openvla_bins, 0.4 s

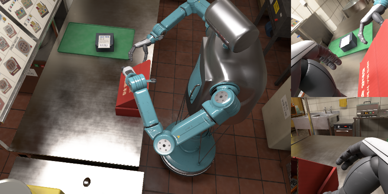R -46 -222 1471, -16 98 13, -98 -14 -12, 60, tips 15 9 124, 21 84 125, 4 84 125. L -80 -86 1252, -7 35 94, 43 86 -28, 80, tips 15 1 125, 21 -94 126, 4 -94 125. Base. Camera 2115, 4 -54 -84

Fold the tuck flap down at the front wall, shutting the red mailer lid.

136 134 131 113 146 150 159 128 128 128 128 128 128 128 128 128 132 120 130 127 123 124 212 128 128 128 128 128 128 128 128 128 128 128 128
